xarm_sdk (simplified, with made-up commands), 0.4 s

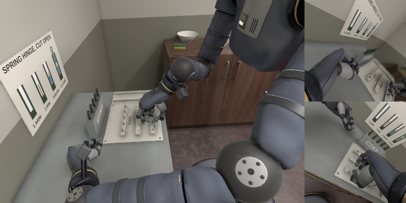R 417 40 48, 0 0 -100, 100 -2 0, 4, tips 18 33 106, 18 61 108, 7 43 74, -10 40 66, -21 39 60. L 592 139 68, -37 -86 -34, -92 40 0, 0, tips 14 -39 123, 21 -48 125, 4 -49 125, -12 -51 122, -28 -53 110. Base. Camera 436 547 499, -4 -81 -58, -100 7 -3
right.set_servo_cartesian([416.9, 39.6, 48.2, -179.8, -0.2, 88.9])
right.set_gripper_position(35)
right.move_thumb(17.7, 33.0, 106.3)
right.move_index(18.2, 60.6, 107.8)
right.move_middle(6.5, 43.4, 73.9)
right.move_ring(-9.8, 40.0, 65.8)
right.move_little(-21.3, 38.7, 59.7)
left.set_servo_cartesian([592.2, 139.1, 67.7, -179.9, -69.9, -113.4])
left.set_gripper_position(0)
left.move_thumb(13.7, -39.4, 122.9)
left.move_index(21.3, -48.3, 124.9)
left.move_middle(3.8, -49.0, 124.5)
left.move_ring(-12.3, -50.9, 121.8)
left.move_little(-27.6, -53.1, 109.6)
base.move(0.0, 0.0, 0.0)

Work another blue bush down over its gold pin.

right.set_servo_cartesian([415.7, 40.2, 60.8, -179.8, -0.2, 88.9])
right.set_gripper_position(31)
right.move_thumb(18.1, 33.6, 106.4)
right.move_index(18.1, 60.7, 107.8)
right.move_middle(6.5, 43.3, 73.7)
right.move_ring(-9.9, 40.1, 65.8)
right.move_little(-20.6, 38.9, 59.2)
left.set_servo_cartesian([591.9, 139.1, 67.6, -180.0, -69.9, -113.4])
left.move_thumb(14.3, -42.2, 122.8)
left.move_index(22.3, -50.6, 124.8)
left.move_middle(3.9, -49.3, 123.9)
left.move_ring(-12.3, -51.2, 121.7)
left.move_little(-27.5, -53.5, 109.6)
base.move(0.1, 0.0, 0.0)
